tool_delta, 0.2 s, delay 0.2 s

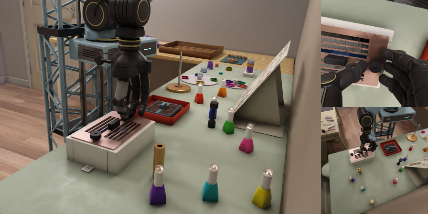R -73 315 772, 1 100 1, 30 -2 95, 32, tips 0 -27 176, 30 20 177, 0 29 179, -30 21 176. Camera 407, 2 36 93, 100 -6 0

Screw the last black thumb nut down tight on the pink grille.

R501502498500501424501t500497500i500507501m500498499r500506501
